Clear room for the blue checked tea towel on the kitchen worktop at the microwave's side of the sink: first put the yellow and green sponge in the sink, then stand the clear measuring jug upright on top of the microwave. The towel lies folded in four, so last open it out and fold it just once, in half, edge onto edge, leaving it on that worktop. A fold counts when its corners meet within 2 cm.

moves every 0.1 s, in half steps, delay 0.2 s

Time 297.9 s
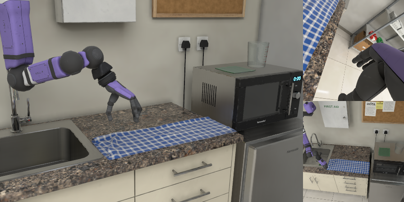C516 R477587504495599485598507516073t515503622i521592622m504592623r487592620l472592603e385555518

done
